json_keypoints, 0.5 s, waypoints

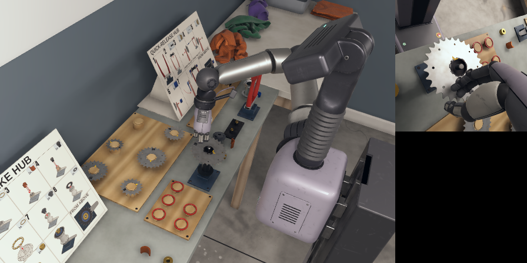R 375 -206 974, 13 -38 -91, -29 87 -40, 15, tips 13 25 105, 20 53 105, 5 53 105, -8 34 55. Base. Camera 67 703 1816, 26 -71 -66, -90 -42 10
{"arm": {"points": [359.6, -160.2, 1083.9, 379.9, -221.6, 981.2, 369.5, -190.9, 966.9], "thumb": [12.5, 25.1, 104.7], "index": [19.9, 53.1, 105.4], "middle": [5.2, 53.3, 105.4], "ring": [-8.5, 33.8, 55.4]}, "base": [0.0, 0.0, 0.000]}

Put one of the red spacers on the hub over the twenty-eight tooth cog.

{"arm": {"points": [359.4, -160.4, 1077.0, 379.7, -221.9, 974.4, 369.3, -191.1, 960.1], "thumb": [13.0, 24.4, 104.0], "index": [19.7, 52.3, 105.4], "middle": [4.8, 53.5, 105.7], "ring": [-8.5, 33.8, 54.7]}, "base": [-0.1, 0.0, 0.000]}
